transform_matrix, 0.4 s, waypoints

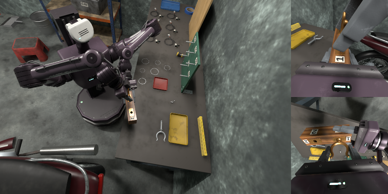R 475 58 179, 18 40 -90, -91 42 0, 59. L 479 55 107, 84 -40 -37, -43 -90 0, 45. Camera 797 -150 836, -34 36 -87, 60 80 9
right matrix: -0.379 -0.907 0.184 0.475 -0.813 0.422 0.401 0.058 -0.441 0.003 -0.897 0.179; gripper: 0.059
left matrix: 0.331 -0.435 0.838 0.479 -0.162 -0.901 -0.404 0.055 0.930 -0.002 -0.368 0.107; gripper: 0.045

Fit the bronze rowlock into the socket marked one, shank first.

right matrix: -0.380 -0.907 0.182 0.474 -0.814 0.421 0.401 0.058 -0.440 0.004 -0.898 0.177; gripper: 0.074
left matrix: 0.325 -0.435 0.840 0.479 -0.159 -0.901 -0.405 0.055 0.932 -0.002 -0.361 0.109; gripper: 0.035
